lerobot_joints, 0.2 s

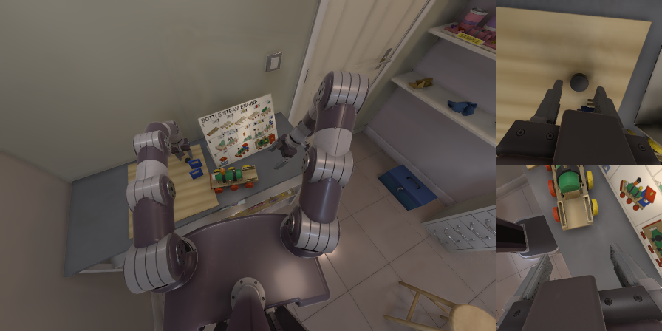R joints 22 49 -9 117 -137 -42 32, 427 -223 169, 2 49 -87, 100 -3 1, 94. L joints 5 80 -2 52 0 51 0, 606 235 54, -2 0 -100, 8 -100 0, 52. Torso joints 796. Base. Camera 12 -13 837, 51 -10 -85, -19 -98 0
{"right_j1.pos": 21.7, "right_j2.pos": 49.4, "right_j3.pos": -8.9, "right_j4.pos": 116.8, "right_j5.pos": -136.5, "right_j6.pos": -42.0, "right_j7.pos": 32.1, "right_grip.pos": 100, "left_j1.pos": 4.9, "left_j2.pos": 79.8, "left_j3.pos": -1.6, "left_j4.pos": 51.8, "left_j5.pos": 0.0, "left_j6.pos": 50.7, "left_j7.pos": -0.1, "left_grip.pos": 55, "t1.pos": 796.4, "forward.pos": 0.0, "left.pos": 0.0, "turn_left.pos": 0.0}

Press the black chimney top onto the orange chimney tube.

{"right_j1.pos": 21.7, "right_j2.pos": 49.4, "right_j3.pos": -8.9, "right_j4.pos": 116.7, "right_j5.pos": -136.6, "right_j6.pos": -42.1, "right_j7.pos": 32.1, "right_grip.pos": 100, "left_j1.pos": 4.7, "left_j2.pos": 79.8, "left_j3.pos": -1.4, "left_j4.pos": 52.0, "left_j5.pos": -0.1, "left_j6.pos": 50.0, "left_j7.pos": 0.2, "left_grip.pos": 55, "t1.pos": 796.4, "forward.pos": 0.0, "left.pos": -0.1, "turn_left.pos": 0.0}
